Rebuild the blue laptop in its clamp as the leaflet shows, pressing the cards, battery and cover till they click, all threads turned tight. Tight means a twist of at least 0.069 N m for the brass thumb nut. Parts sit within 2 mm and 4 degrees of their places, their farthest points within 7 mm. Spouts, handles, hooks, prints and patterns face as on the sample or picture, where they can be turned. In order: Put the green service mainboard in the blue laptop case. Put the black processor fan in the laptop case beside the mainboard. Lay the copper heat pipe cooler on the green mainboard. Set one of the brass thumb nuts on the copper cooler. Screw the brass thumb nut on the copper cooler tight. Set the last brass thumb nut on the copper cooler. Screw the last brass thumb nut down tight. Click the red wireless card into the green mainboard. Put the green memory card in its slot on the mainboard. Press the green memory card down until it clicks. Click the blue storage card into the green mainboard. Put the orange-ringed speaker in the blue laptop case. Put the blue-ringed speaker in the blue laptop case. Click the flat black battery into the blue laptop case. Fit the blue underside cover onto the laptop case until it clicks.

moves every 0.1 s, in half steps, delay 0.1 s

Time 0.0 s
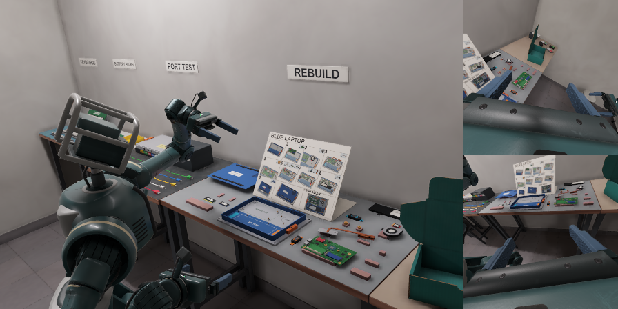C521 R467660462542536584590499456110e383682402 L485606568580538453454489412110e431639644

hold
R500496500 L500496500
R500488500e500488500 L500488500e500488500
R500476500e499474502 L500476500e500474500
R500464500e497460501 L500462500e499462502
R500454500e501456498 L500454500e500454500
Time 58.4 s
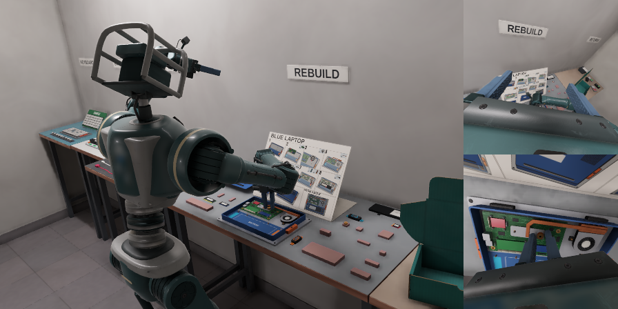C521 R515702617500600497595499467019e524638544 L479564633592538510515489402110e390597662

R500500500501388503500
R500500500501388503500
R501500498501388503500
R500500500499386502500
R500502500499386502500
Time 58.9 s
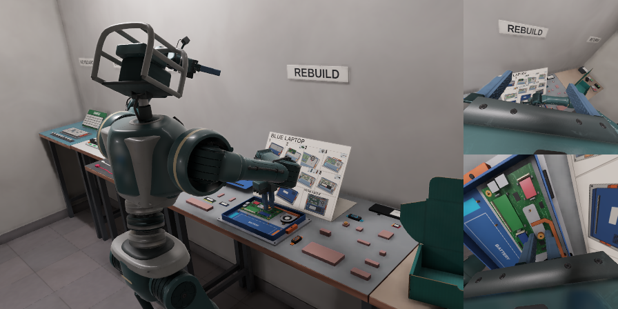C521 R515702617500600498577502564019e526633545 L479564633592538510515489402110e390597662

R500500500501386503500
R501500498501388503500
R500500500501386503500
R500500500501386503500
R500500500499388502500
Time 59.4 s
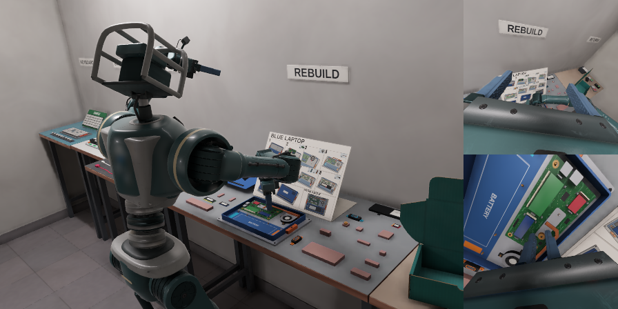C521 R515702617499600498483502599019e527630546 L479564633592538510515489402110e390597662

R500500500500388500500e501494503
R500500500501386503500
R501500498501386503500
R500500500501386503500
R498500499499388502500
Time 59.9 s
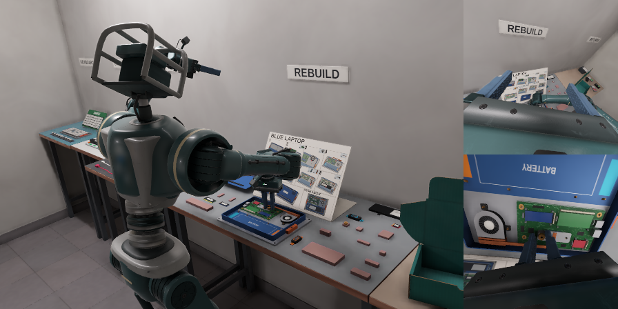C521 R515702617500600498407500536019e527627547 L479564633592538510515489402110e390597662

R500500500500420500500
R500500500500464500500
hold
R500500500500500500500
R500500500500500500490
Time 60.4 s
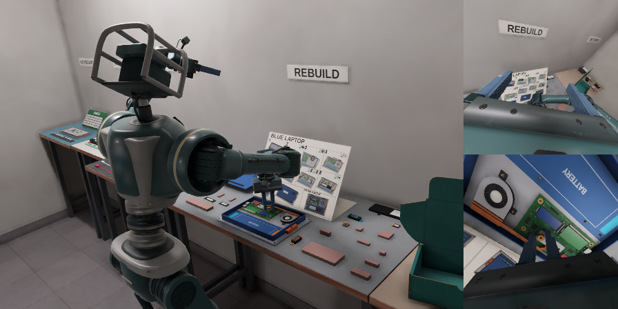C521 R515702617500600497400500491019e528626547 L479564633592538510515489402110e390597662

hold
R500500500
hold
R500500500500502500500
R500500500500532500496
R500500500500576500500
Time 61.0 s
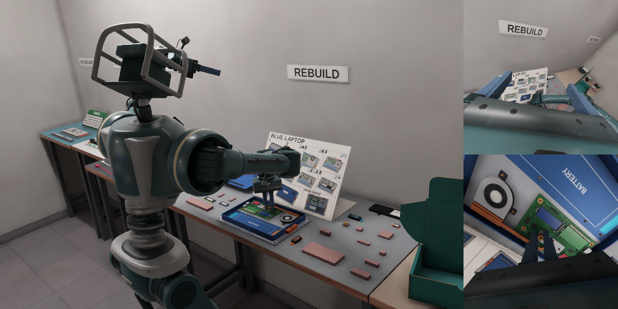C521 R515702617500600497400500493012e528626547 L479564633592538510515489402110e390597662

R500500500501604498500
R500500500499612497500
R502500501499612497500
R502500501499612497500e496516496
R502500501499614497500
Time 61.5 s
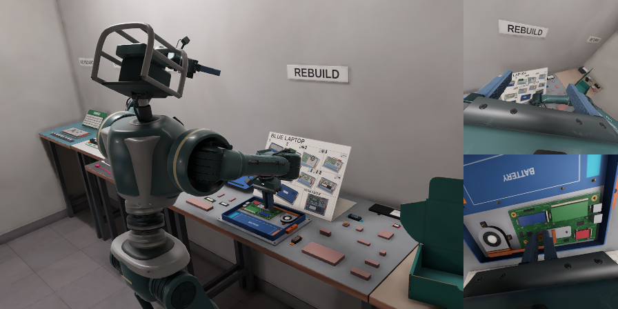C521 R515702617499600498436501577012e527628547 L479564633592538510515489402110e390597662

R502500501499614497500
R503500499499612497500
R503500499499612497500
R503500499497612496500
R503500499497614496500
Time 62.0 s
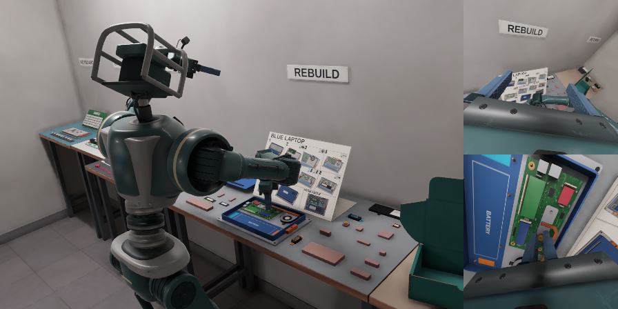C521 R515702617499600498533502594012e526631546 L479564633592538510515489402110e390597662

R502500496497614496500
R502500496499614497500
R502500496498612499500
R502500496498612499500
R502500496498614499500
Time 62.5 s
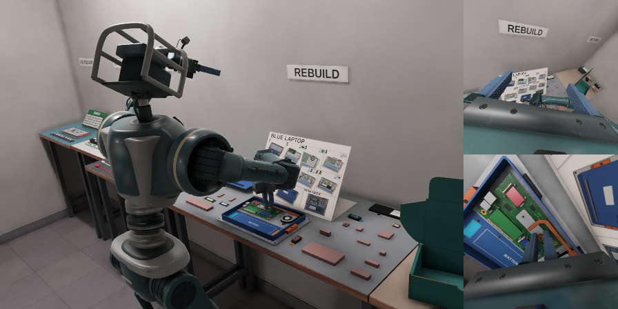C521 R515702618499600498598501520012e525634545 L479564633592538510515489402110e390597662

R502500496499614497500e490520497
R499500497498612499500
R499500497498612499500
R499500497498590499500
R498500499498562499500
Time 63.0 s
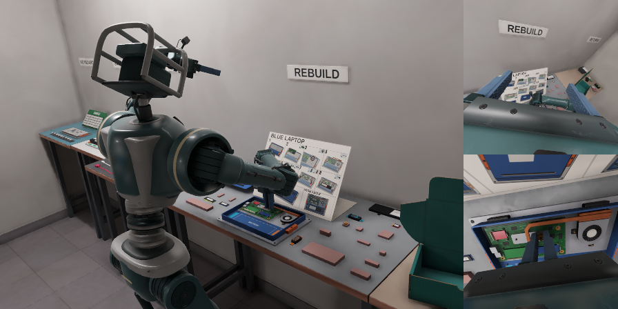C521 R515702617500600498568499427012e523639544 L479564633592538510515489402110e390597662

R498500499498542499500
R498500499498536499500
R498500499498536499500
R498500499500538500500
R497500501500538500500
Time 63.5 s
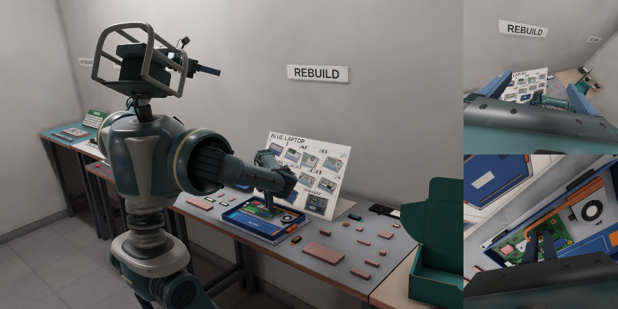C521 R515702617500600498535498406012e522640544 L479564633592538510515489402110e389597662

R497500501500536500500
R497500501498536499500
R498500499500536500500
R498500499500536500500
R500500500500538500500
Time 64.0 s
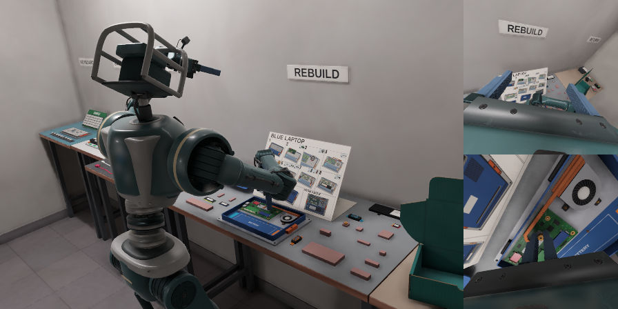C521 R515702617500600498502498400012e521642544 L479564633592538510515489402110e389597662

R499500502500560500500
R499498502501588498500
R499498502501584498500
R499500502500560500500
R499500502500542500500
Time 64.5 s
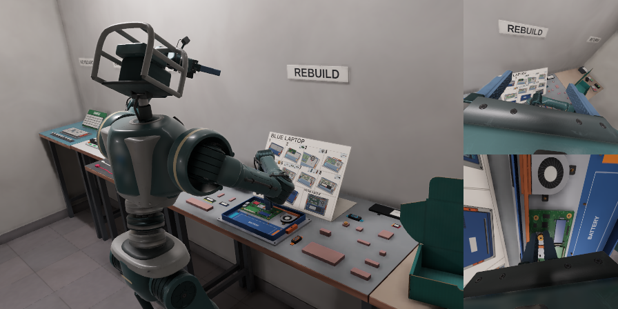C521 R515702617500600498444498417012e519645543 L479564633592538510515489402110e389597662

R499500502500538500500
R499498502500536500500e490512502
R499498502500538500500
R498498504501558498500
R500498504501586498500
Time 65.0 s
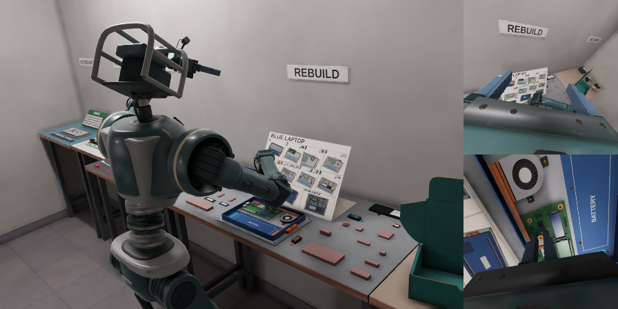C521 R515702617500600497418498443012e517647543 L479564633592538510515489402110e390597662

R500498504501584498500e474522503
R502498505503558499500
R502498505503530499500
hold
hold
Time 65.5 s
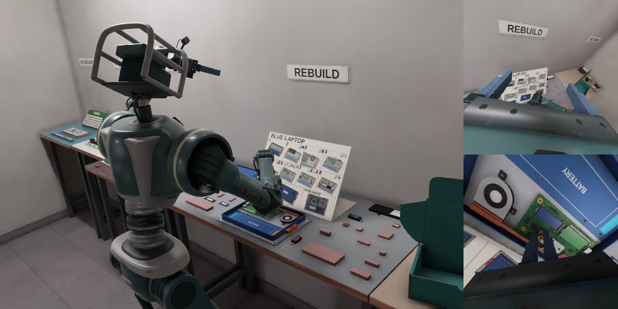C521 R515703616500600497400499492012e510653544 L479564632592538510515489402110e390597662

R500500500500500500500
hold
hold
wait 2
R500500500500500500510
R500500500500500500508
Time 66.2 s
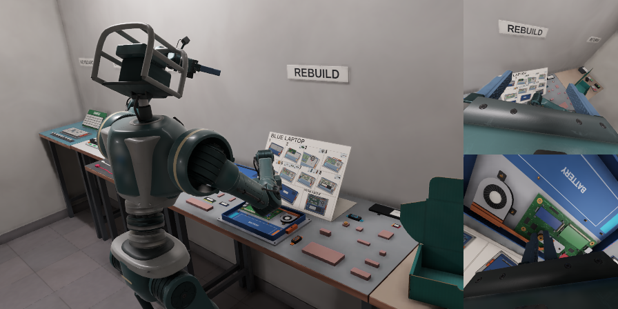C521 R514703616500600497400499493012e509654544 L479564633592538510515489402110e390597662

hold
hold
R501500503502476501500
R503498504502434501500
R503498504500404500500
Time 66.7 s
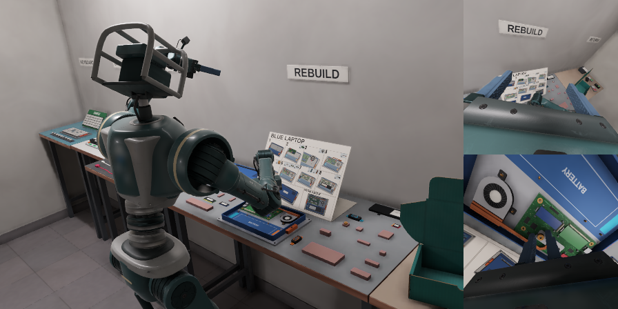C521 R514703617499600497401499486020e509654544 L479564633592538510515489402110e390597662

R502498501500394500500
R500500500499394502500
R500500500499394502500
R500500500499394502500
R501500498501394503500
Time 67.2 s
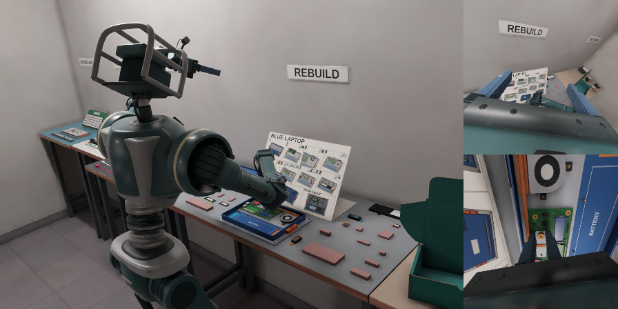C521 R515702617500600497452498413020e515649544 L479564633592538510515489402110e390597662

R498500499501392503500
R498500499502392501500
R500500500500394500500
R500500500499394502500
R500500500499394502500e508488502
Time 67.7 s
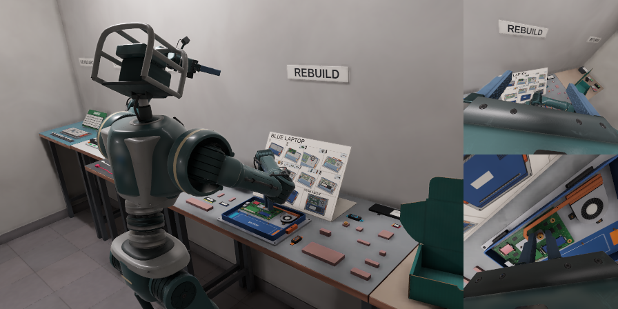C521 R515702617500600498545498411020e520644544 L479564633592538510515489402110e390597662

R500500500501394503500
R500500500501394503500
R500500500499392502500
R500500500500394500500
R498500499501394503500
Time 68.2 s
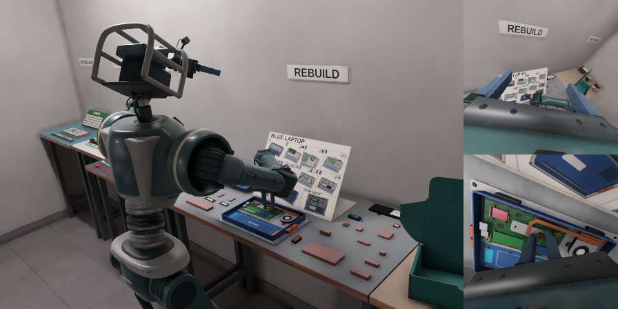C521 R515702617500600497599500488020e523639544 L479564633592538510515489402110e390597662

R500500500501394503500
R500500500499394502500
R500500500500416500500
R500500500500458500500
hold
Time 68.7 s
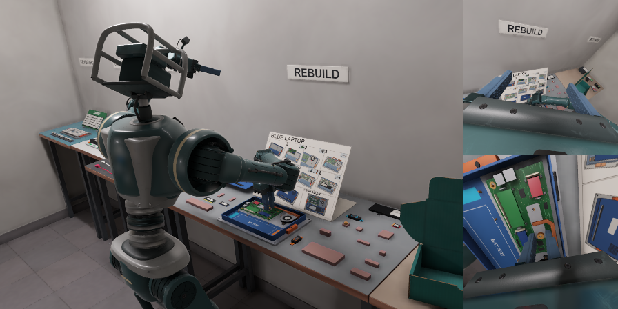C521 R515702617500600497570502571020e525635545 L479564633592538510515489402110e390597662

hold
R500500500500500500500
hold
hold
R500500500500500500489
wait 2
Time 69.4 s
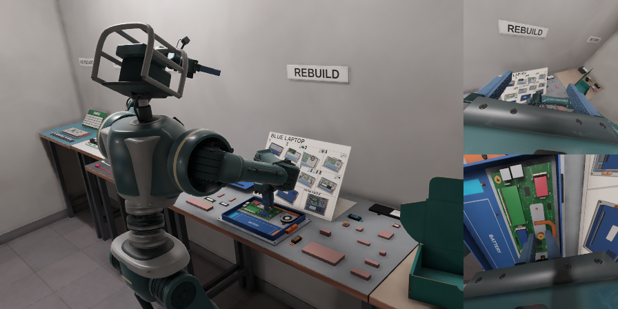C521 R515702617500600497567502575015e525635545 L479564633592538510515489402110e390597662

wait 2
R500500500500500500496
R500500500500524500500
R500500500500566500500
R500500500501596498500e491520496
R500500500501604498500
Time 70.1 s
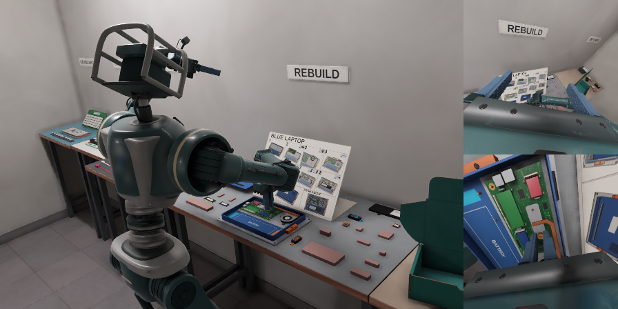C521 R515702617500600497581502559012e524636545 L479564633592538510515489402110e390597662

R500500500501606498500
R500500500501608498500
R500500500499608497500
R502500501499608497500
R502500501499592497500
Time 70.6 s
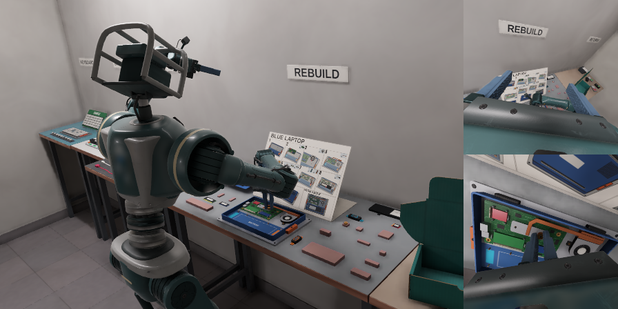C521 R515702617500600498594500466012e522641544 L479564633592538510515489402110e390597662

R502500501501564498500
R502500501501542498500
R502500501501536498500
R502500501498536499500
R502500501498536499500
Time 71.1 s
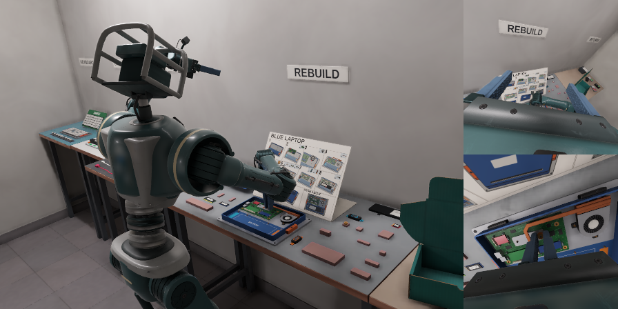C521 R515702617499600498563499422012e521643544 L479564633592538510515489402110e390597662

R502500501501536498500
R502500501501534498500
R502500501501534498500
R502500501499536497500e491510500
R502500501499536497500
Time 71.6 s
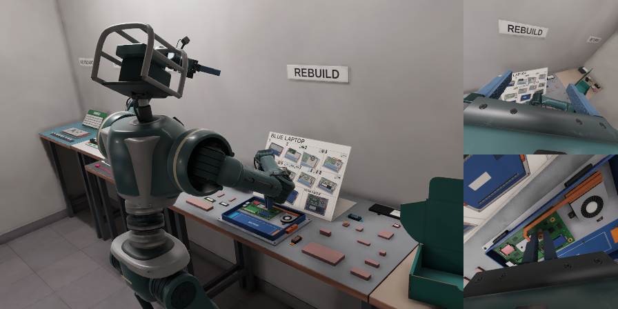C521 R515702617499600498531498405012e519644543 L479564633592538510515489402110e390597662

R502500501501534498500
R502500501501550498500
R502498501501578498500
R502498501500598500500
R502498501498606499500
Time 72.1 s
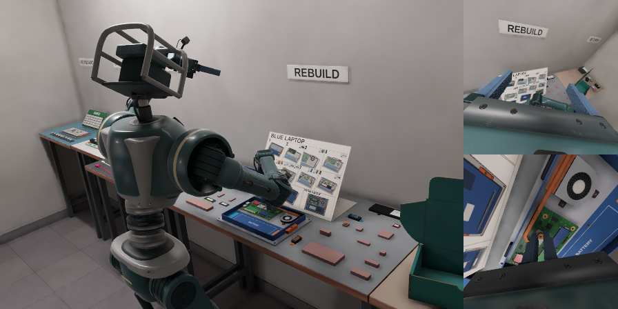C521 R515702617500600498485498401012e517647543 L479564633592538510515489402110e390597662

R502500501499592497500
R502500501501564498500
R502500501501544498500
R502498501500536500500
R502498501500534500500
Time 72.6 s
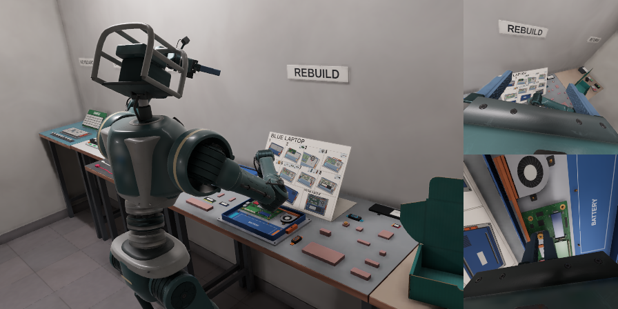C521 R515702617500600498424498435012e514650543 L479564633592538510515489402110e390597662

R502498501501534498500
R502498501501548498500e484512501
R502498501501570498500
R504498502501576498500e468520506
R504498502501548498500
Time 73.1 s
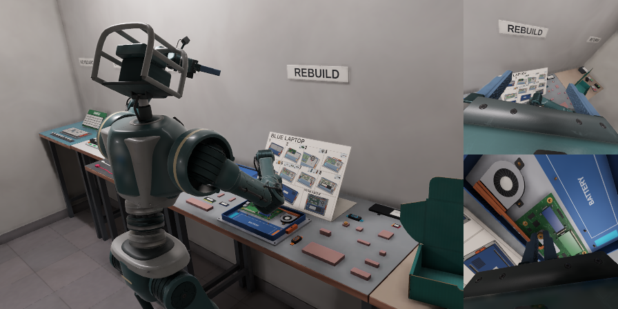C521 R515702617499600498404499473012e510653544 L479564633592538510515489402110e390597662

hold
hold
R504496504501520498500
R505498503501528498500
R505498503501518498500
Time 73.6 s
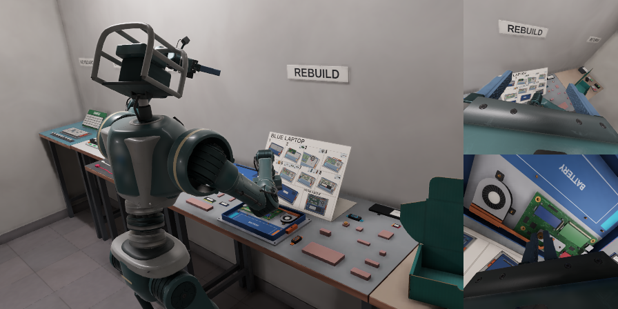C521 R515703617499600497400499500012e504656545 L479564633592538510515489402110e390597662

hold
hold
hold
R500500500500500500500
hold
hold
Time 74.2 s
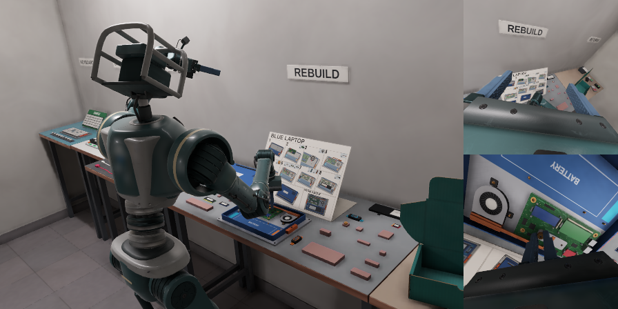C521 R514703617499600497400499508012e499658546 L479564633592538510515489402110e390597662

hold
R500500500500500500510
R500500500500500500508
R500500500
hold
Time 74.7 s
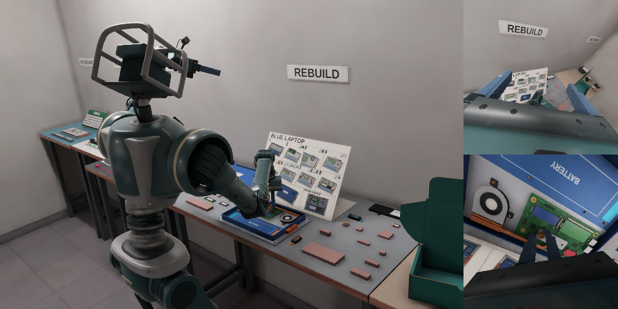C521 R515703617499600497400499508020e499658546 L479564633592538510515489402110e390597662

R500500500500498500500
R501498503501466498500e530490493
R501498503503422499500e567472486
R503500499502394501500e574462485
R501500498499390502500e560460492
R498500499499420502500
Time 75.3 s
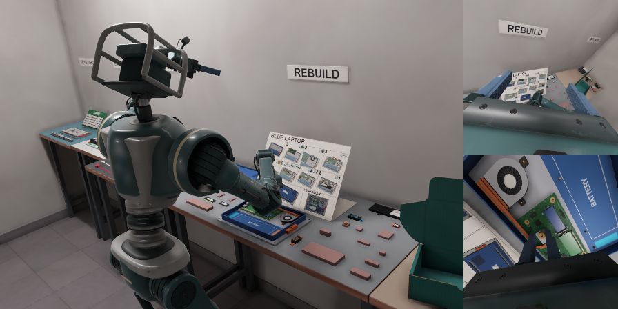C521 R515702617500600498412499453020e509654544 L479564633592538510515489402110e390597662

R500500500499464502500
hold
hold
R500500500500502500489
hold
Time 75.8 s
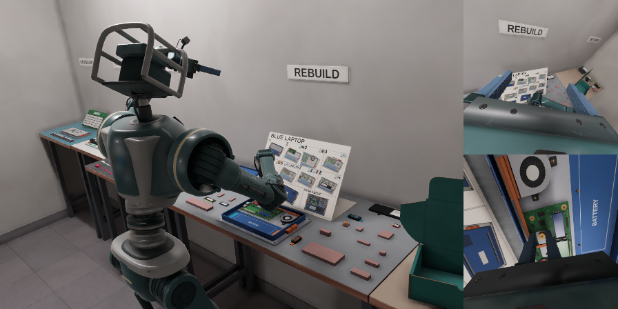C521 R515702617499600497427498432019e513650544 L479564633592538510515489402110e390597662

hold
hold
hold
R504500502501520498496
R504500502501548498500
R504500502501548498500
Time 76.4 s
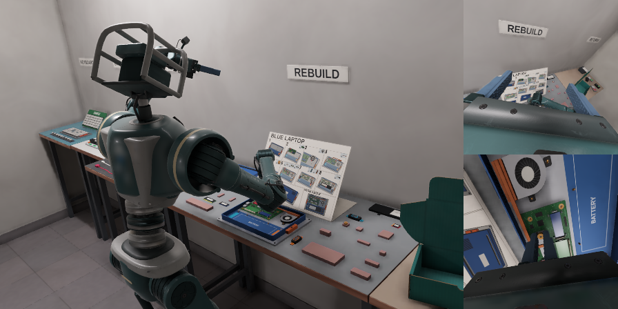C521 R515702617499600497420498439012e513651544 L479564633592538510515489402110e390597662

hold
hold
R500500500500500500500
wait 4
R500500500500500500510
R500500500500500500505
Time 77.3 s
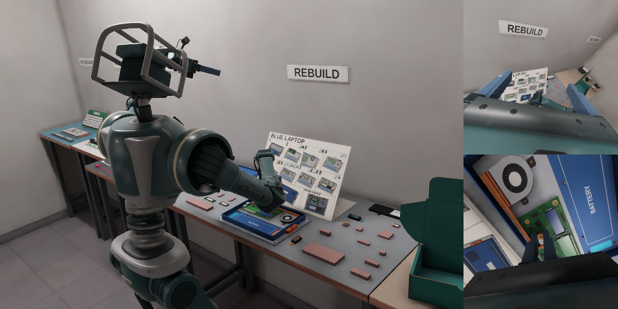C521 R515702617499600497412498452012e512652544 L479564633592538510515489402110e390597662

hold
hold
hold
hold
R502498501
R503494504500502500500
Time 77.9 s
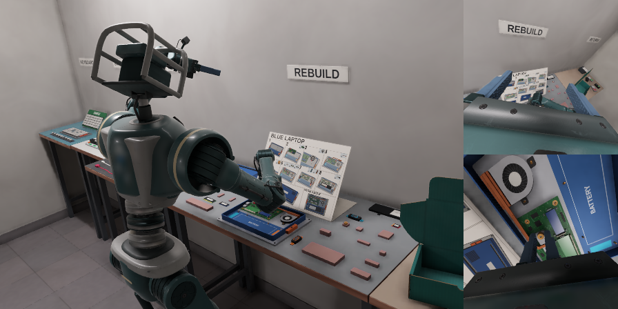C521 R515702617499600497412498452017e512652544 L479564633592538510515489402110e390597662

R501482503
R499466502
R500466500
R500482500
hold
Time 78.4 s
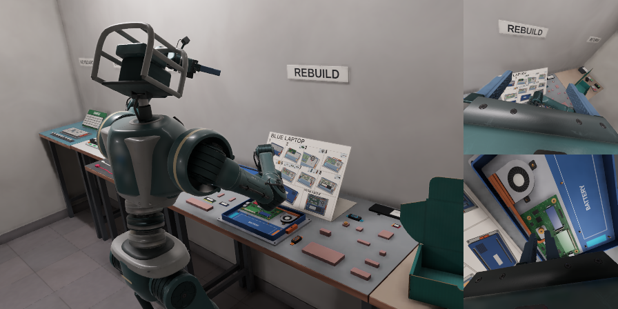C521 R515697617499600497412498453017e513650544 L479564633592538510515489402110e390597662

hold
R512482493501498498507
R529466483501492498500
R558470464502480501500
R585486446499466502500e564476447
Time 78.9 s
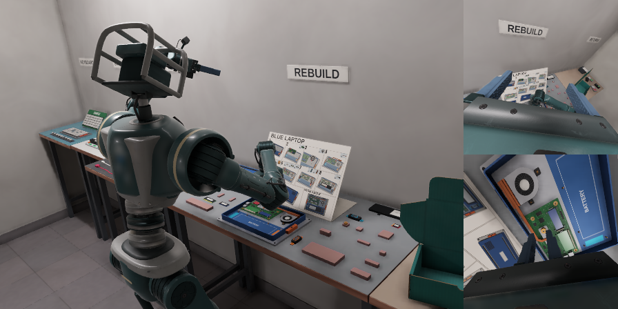C521 R518693616500600498413499451024e515649543 L479564633592538510515489402110e390597662

R601496436500458500500
R603500437500454500500
R600502438500452500500
R602500439500452500500
R603500437500452500500
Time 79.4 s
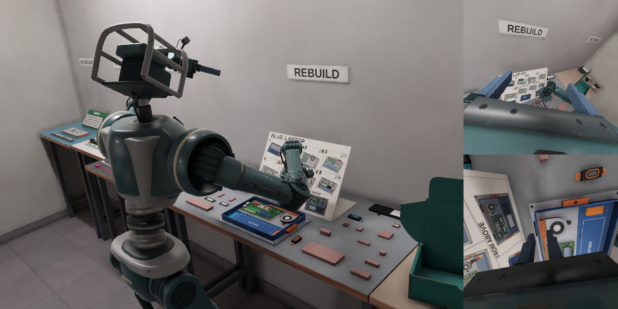C521 R543691600500600498437498423024e530643527 L479564633592538510515489402110e390597662

R603502437500452500500
R603502437501452498500
R603502441501452498500
R599512458500456500500
R589524477500460500500
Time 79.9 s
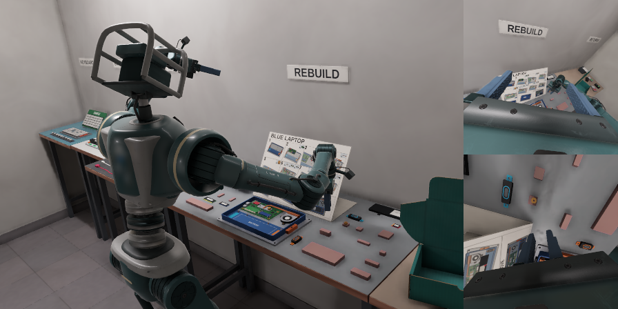C521 R570691583500600499476499403024e538636516 L479564633592538510515489402110e390597662

R556540494501472498500
R521548502501484498500
R503534504
R499514502
hold
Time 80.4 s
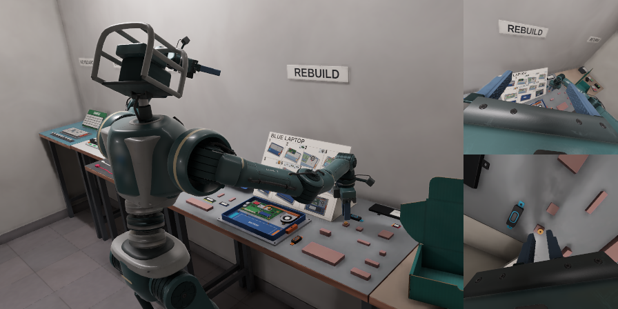C521 R582700580500600500497500400024e537634521 L479564633592538510516489402110e390597662

hold
hold
hold
hold
R502512501
R502524501499498502500
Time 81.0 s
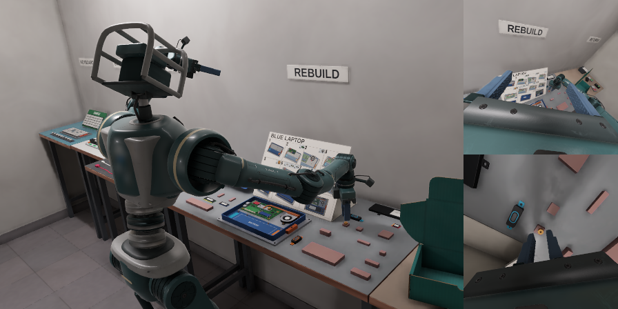C521 R582700580500600500497500400024e537635521 L479564633592538510515489402110e390597662

R502528501
R500520500
R500512500
R500508500
hold
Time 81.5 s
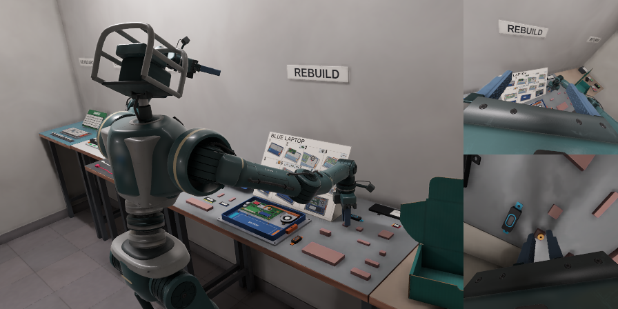C521 R582706580499600499498499400024e536636524 L479564633592538510515489402110e390597662

hold
R500500500
hold
R500500500500500500484
hold
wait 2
